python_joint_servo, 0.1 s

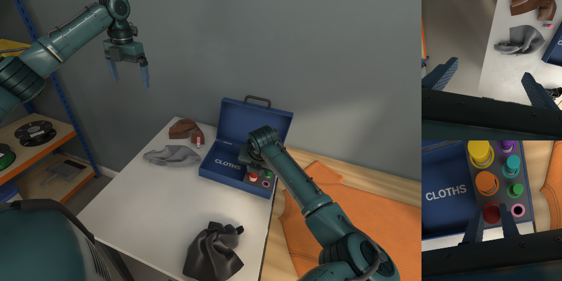R joints 72 43 -71 90 61 -81 45, 584 -233 84, 37 -1 -93, -1 -100 1, 27. L joints 103 21 -71 44 82 -115 24, 595 229 309, 0 0 -100, 0 -100 0, 110. Torso joints 363. Base. Camera 78 -235 605, 73 24 -64, 35 -93 5
right.servo_j([1.251, 0.748, -1.238, 1.575, 1.064, -1.414, 0.788])
right.gripper.move(0.027)
left.servo_j([1.802, 0.363, -1.246, 0.776, 1.430, -2.009, 0.417])
left.gripper.move(0.110)
torso.move(0.363)
base.move(0.000, 0.000, 0.000)

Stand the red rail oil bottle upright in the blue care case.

right.servo_j([1.242, 0.748, -1.240, 1.573, 1.057, -1.404, 0.788])
right.gripper.move(0.023)
